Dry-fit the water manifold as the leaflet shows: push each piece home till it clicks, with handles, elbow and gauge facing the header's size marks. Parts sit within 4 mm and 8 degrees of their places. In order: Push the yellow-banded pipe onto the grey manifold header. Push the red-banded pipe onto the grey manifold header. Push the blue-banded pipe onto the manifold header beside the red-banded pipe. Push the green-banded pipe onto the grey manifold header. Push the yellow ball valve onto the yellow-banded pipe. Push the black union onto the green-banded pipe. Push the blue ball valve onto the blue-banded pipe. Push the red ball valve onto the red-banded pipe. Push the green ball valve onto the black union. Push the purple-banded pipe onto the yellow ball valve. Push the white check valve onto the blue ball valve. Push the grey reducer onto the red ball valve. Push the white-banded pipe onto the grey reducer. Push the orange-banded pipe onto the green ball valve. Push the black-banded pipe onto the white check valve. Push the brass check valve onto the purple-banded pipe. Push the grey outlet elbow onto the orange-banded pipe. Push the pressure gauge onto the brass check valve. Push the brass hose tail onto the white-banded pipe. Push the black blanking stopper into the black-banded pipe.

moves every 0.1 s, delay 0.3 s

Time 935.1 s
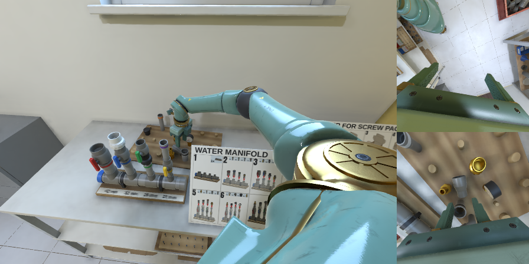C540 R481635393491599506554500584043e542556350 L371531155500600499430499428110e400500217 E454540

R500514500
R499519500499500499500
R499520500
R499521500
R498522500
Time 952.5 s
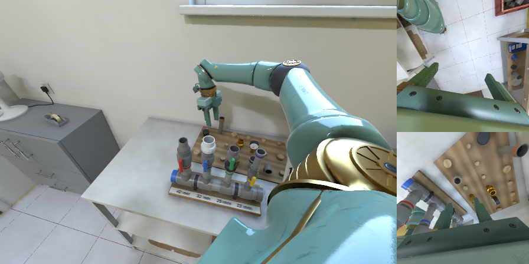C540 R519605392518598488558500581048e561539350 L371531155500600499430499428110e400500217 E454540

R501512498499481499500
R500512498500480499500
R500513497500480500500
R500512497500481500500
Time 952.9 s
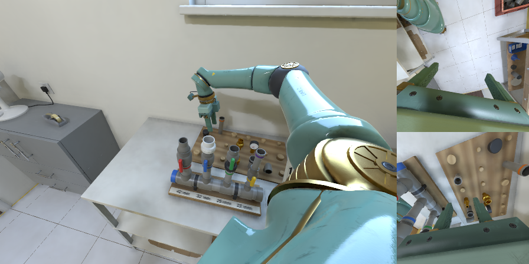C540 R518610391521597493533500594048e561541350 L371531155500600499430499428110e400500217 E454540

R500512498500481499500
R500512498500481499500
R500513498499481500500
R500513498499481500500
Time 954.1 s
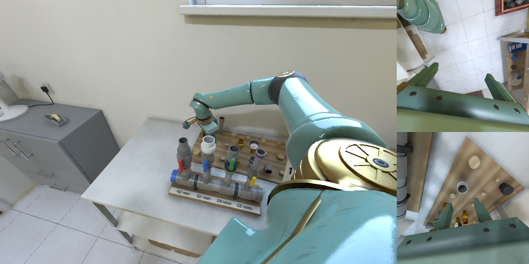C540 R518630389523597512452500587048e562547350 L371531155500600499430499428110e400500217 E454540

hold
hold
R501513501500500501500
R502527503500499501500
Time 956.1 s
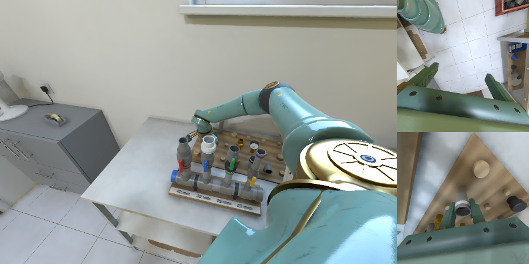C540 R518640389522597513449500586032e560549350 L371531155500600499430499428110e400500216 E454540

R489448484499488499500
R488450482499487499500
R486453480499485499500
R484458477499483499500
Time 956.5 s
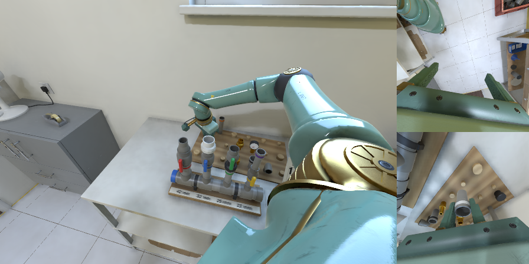C540 R514618384519597517438499578032e567540348 L371531155500600499430499428110e400500217 E454540

R482464475500482500500
R482467474500481500500
R482468474499481499500
R482468474499481499500
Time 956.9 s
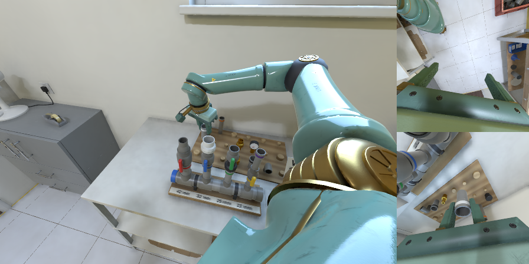C540 R508599375515597520422499562032e569533347 L371531155500600499430499428110e400500217 E454540

R481469474499481500500
R482470475499481500500
R482470475500481500500
R482471474500482500500
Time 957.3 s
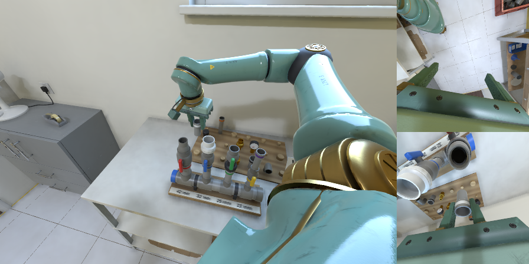C540 R500586364509597524407500538032e567528347 L371531155500600499430499428110e400500217 E454540

R483475475499483500500
R485481478499485500500
R491494487500490500500
R497506495
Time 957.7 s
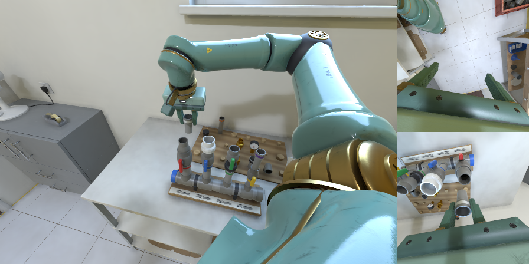C540 R492573353503597526401500511032e562521347 L371531155500600499430499428110e400500217 E454540

R500508499
hold
hold
hold
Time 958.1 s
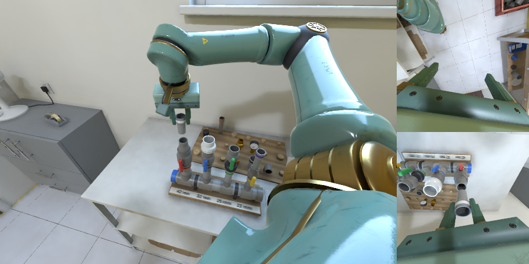C540 R489572348500597526400500499032e560521347 L371531155500600499430499428110e400500217 E454540

R501511502e501501500
R501521504
R501521504
R500517502
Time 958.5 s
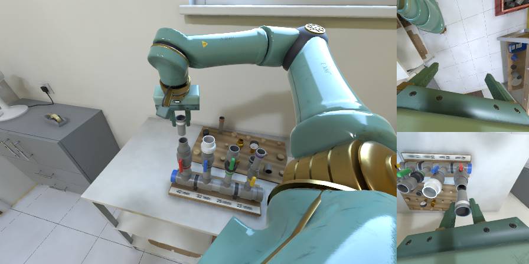C540 R489572349500597526400500499032e560521347 L371531155500600499430499428110e400500217 E454540

R500515499
R500515499
R501514500
R501514499
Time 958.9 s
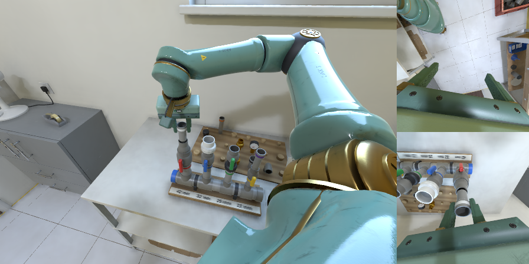C540 R489581350500597526400500499032e560524348 L371531155500600499430499428110e400500217 E454540

R500509499
hold
hold
R501503500
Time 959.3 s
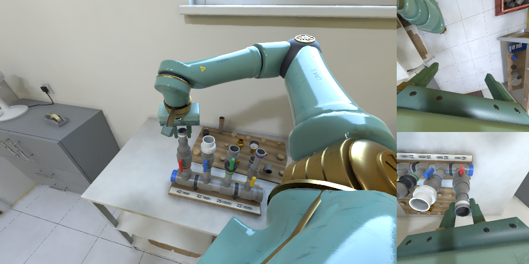C540 R489586350500596527400500500032e559526349 L371531155500600499430499428110e400500217 E454540

R501499500
R501498499
hold
R500498499
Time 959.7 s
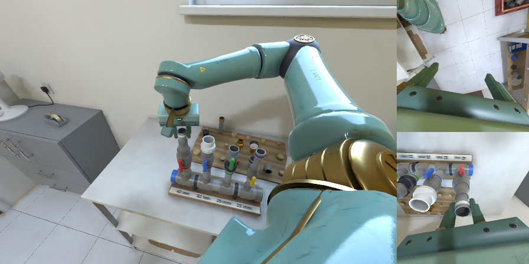C540 R489586350499596526400500500031e560526349 L371531155500600499430499428110e400500217 E454540

R500498499
R500498499500500500517
hold
hold
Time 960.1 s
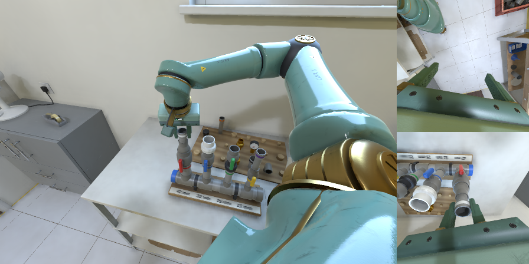C540 R489586350500597526400500500031e560526348 L371531155500600499430499428110e400500216 E454540

hold
R501498500
R501486500
R502474503
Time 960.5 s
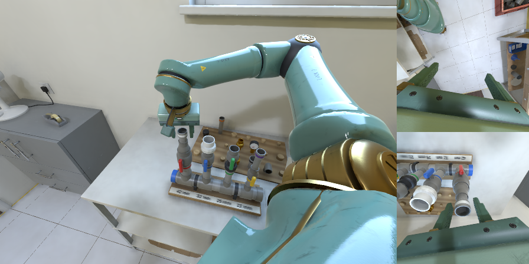C540 R489585350499596526400499500048e560525349 L371531155500600499430499428110e400500217 E454540

R508475516501500499500
R517485532502501499500
R523501542503501500500
R524515545504501500500
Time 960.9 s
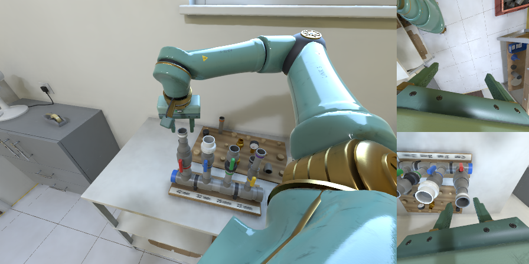C540 R491577353500596527400500499048e562523347 L371531155500600499430499428110e400500217 E454540

R524524544504501500500
R524526544504501500500
R525527544504501500500
R525527544504502500500
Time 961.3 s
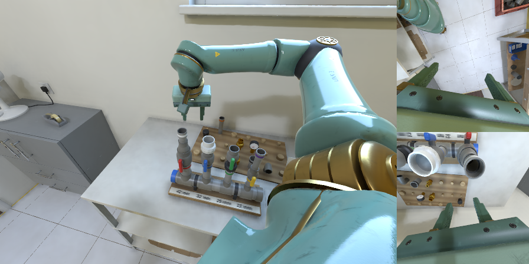C540 R500582371500595531400500501048e572528345 L371531155500600499430499428110e400500216 E454540

R524527544504502500500
R524527544504501500500
R524527544504501500500
R524527544504501500500
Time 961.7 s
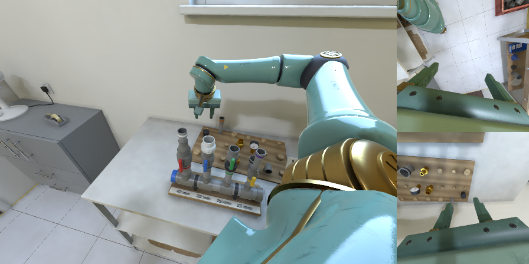C540 R510593389501594535400500503048e577534344 L371531155500600499430499428110e400500217 E454540

R524527544504501500500
R524527544504501500500
R523526543504501500500e488506505
R523527543504501500500e482508507
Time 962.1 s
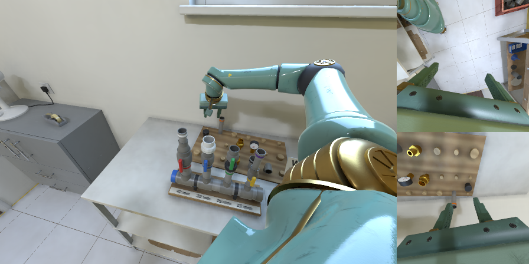C540 R521605408502592539400500505048e576538345 L371531155500600499430499428110e400500217 E454540

R523526545504501500500
R523526543504501500500
R520522536504501500500
R515517529
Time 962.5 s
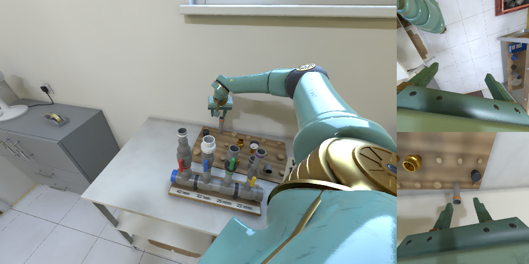C540 R531616427503590543400500507048e568542348 L371531155500600499430499428110e400500217 E454540

R508509516503500501500
hold
R500500500501500500500
hold
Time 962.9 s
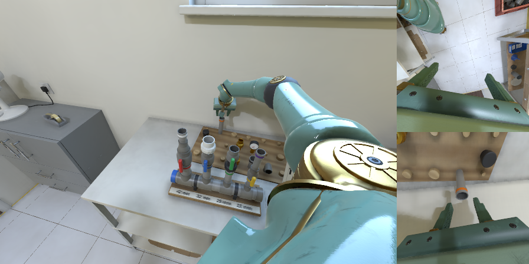C540 R538624439503589546400500508048e559550350 L371531155500600499430499428110e400500216 E454540

hold
hold
R500500500
R500507501
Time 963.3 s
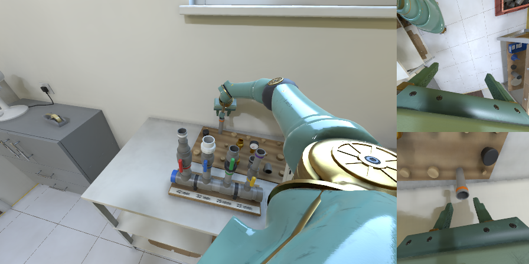C540 R537624439503588547400500508048e559550350 L371531155500600499430499428110e400500217 E454540

R499519501
R499526501
R500525500
R501517500
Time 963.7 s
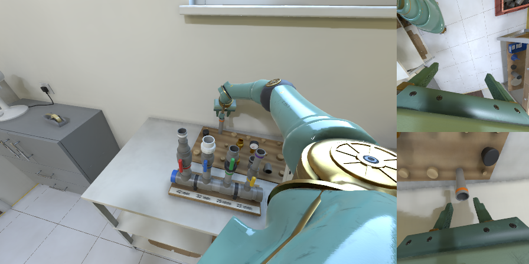C540 R537627440503588547400500508048e556553350 L371531155500600499430499428110e400500217 E454540

hold
hold
hold
R500500499500500500460
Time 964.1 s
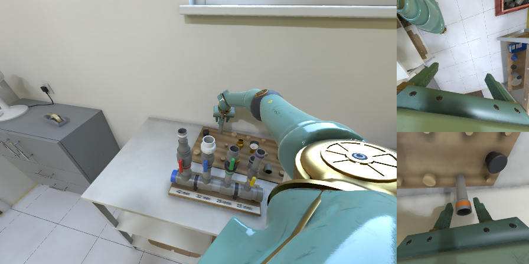C540 R537635440503588547400500508048e552558349 L371531155500600499430499428110e400500217 E454540

R500500500500500500460
R501499500500500500460
hold
R500491500
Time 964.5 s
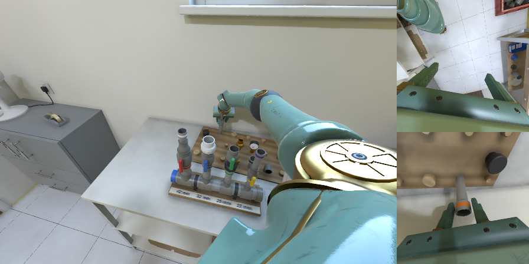C540 R537635440503588547400500508031e552558349 L371531155500600499430499428110e400500217 E454540

R500478500
R495465494500499500500
R488459483500497500500
R480460472500496500500
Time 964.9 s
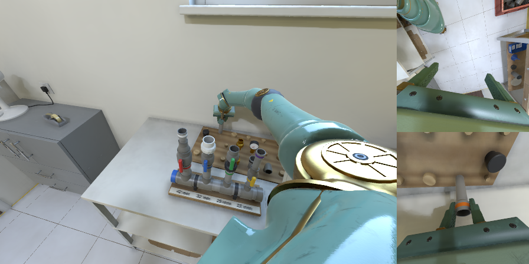C540 R537631440503588547400500508031e554555350 L371531155500600499430499428110e400500217 E454540

R474465465500495500500
R470469462499495500500
R470471461499495500500
R470471460499494500500
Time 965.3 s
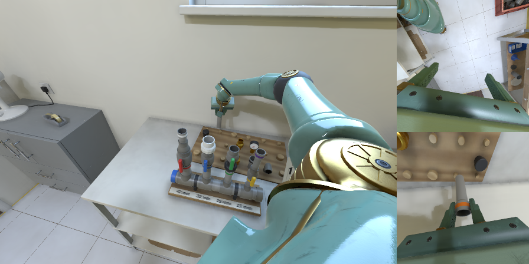C540 R529615430501588548400500502031e568542348 L371531155500600499430499428110e400500217 E454540

R470470460499494500500
R469470460499494500500
R469470461500494500500e500487499 Le500500499
R469470460500494500500
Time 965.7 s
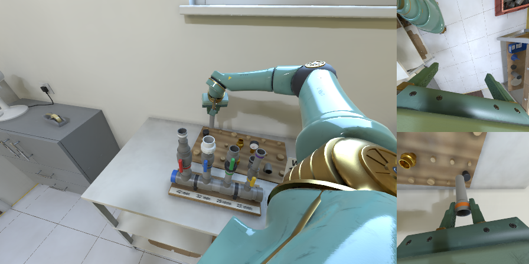C540 R517602413497588547400500494031e575537345 L371531155500600499430499428110e400500217 E454540

R469470460499494500500
R469470461499494500500
R469469460499494500500
R469470460499495499500
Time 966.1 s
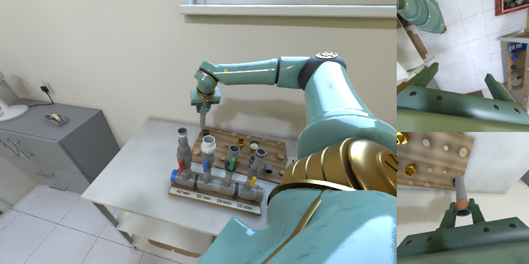C540 R504589396493588547401500486031e575532345 L371531155500600499430499428110e400500217 E454540

R470471460499495499500
R470471460500494500500
R469469460500494500500
R469470460499494500500
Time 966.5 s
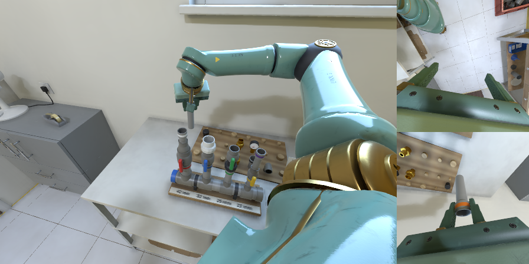C540 R491577380490588546402500478031e568526346 L371531155500600499430499428110e400500217 E454540

R469470460499494500500
R470471461499494500500
R469470460500494500500
R472472463500495500500
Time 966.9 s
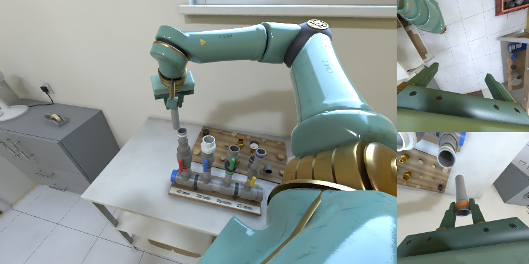C540 R478564363486588545405500470031e558516346 L371531155500600499430499428110e400500217 E454540

R477477470500495500500
R484484479
hold
hold
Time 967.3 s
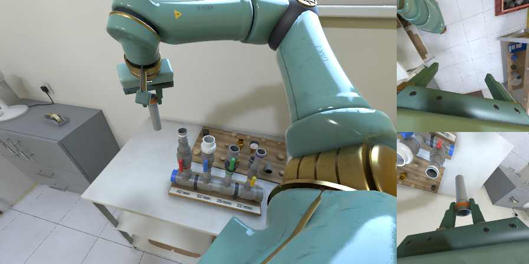C540 R467553348483588544407500463031e546507344 L371531155500600499430499428110e400500217 E454540

R501500500
hold
B498499499
B492495496
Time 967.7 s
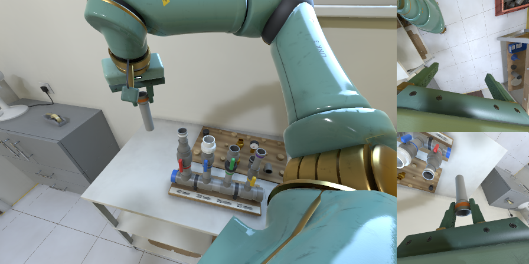C540 R465551345482588544408500462031e543506343 L371531155500600499430499428110e400500216 E454540

B484488492
B476482488
B468478484
B463474481
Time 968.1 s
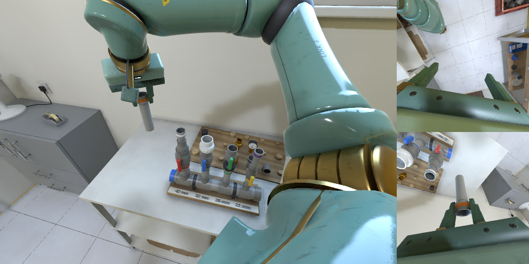C540 R465551345483588544408501462031e545506343 L371531155500600499430500429110e402500217 E454540

B460472479
B458471479
B459471479
B462473481
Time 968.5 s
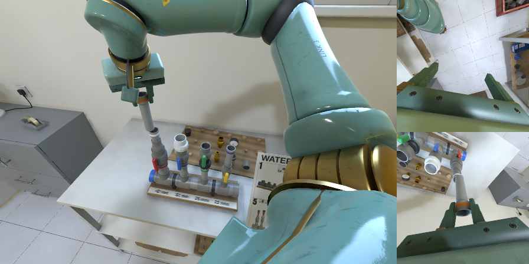C540 R465551345482588544408500462031e544506343 L371531155500600499430500428110e400500217 E454540

B466477483
B473482486
B481487490
B490492495
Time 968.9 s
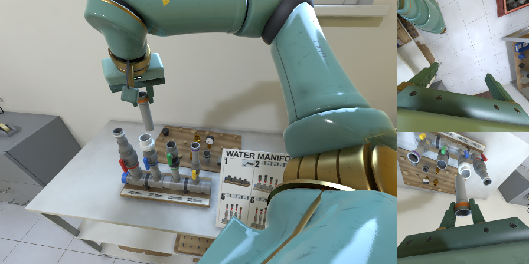C540 R465551345482588544408500462031e543506343 L371530155500600499430499428110e400500216 E454540

hold
hold
hold
hold
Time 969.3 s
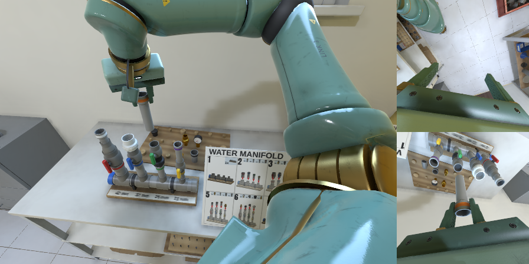C540 R465551345482588544408500462031e543506343 L371531155500600499430499428110e400500217 E454540

hold
hold
hold
hold
